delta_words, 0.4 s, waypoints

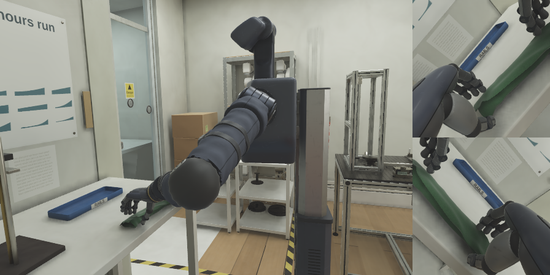R -167 383 1022, -36 92 16, -92 -38 12, 44, tips 15 17 125, 21 75 127, 4 76 126, -13 76 123, -29 79 111. L -246 384 868, -36 92 17, 69 38 -62, 44, tips 15 -17 125, 20 -76 127, 4 -77 126, -13 -78 123, -29 -80 110. Base. Camera 421, -1 14 99, 100 4 0

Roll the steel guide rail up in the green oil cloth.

R right 18 up 7 near 8 tipnear 2 tipright 5 open 10t500495499i500506498m500505499r500506499l501505498 L right 19 up 8 near 8 tipnear 3 tipright 5 open 10t500506499i501494498m501496499r501496499l501496499 B500500500
